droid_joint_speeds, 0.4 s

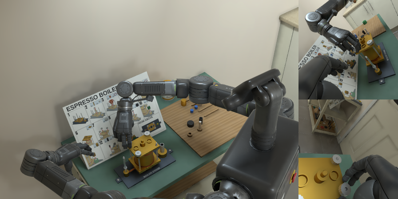R joints 80 12 -74 48 112 -87 -84, 542 -29 156, -2 4 -100, -45 89 5, 27, tips 15 26 124, 23 68 126, 6 68 125, -10 40 66, -21 39 60. L joints 78 23 -45 31 103 -98 -87, 597 195 208, -4 -28 -96, 10 95 -28, 96, tips 15 12 123, 21 -106 124, 4 -106 125, -13 -107 122, -28 -104 102. Torso joints 290. Base. Camera -147 727 1281, 45 -60 -66, -83 -56 -6

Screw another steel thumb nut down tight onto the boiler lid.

[0.01, -0.04, 0.00, -0.07, 0.01, -0.04, -0.06, 0.71, 0.000, 0.000, 0.000, 0.000, 0.000, 0.000, 0.000, 0.000, 0.000, 0.000, 0.000, 0.000, 0.000, 0.000, 0.000, 0.00, 0.00, 0.00, -0.01, 0.00, 0.00, -0.01, 0.00, 0.000, 0.000, 0.000, 0.000, 0.000, 0.000, 0.000, 0.000, 0.000, 0.000, 0.000, 0.000, 0.000, 0.000, 0.000, 0.000, 0.000, 0.000, 0.000]
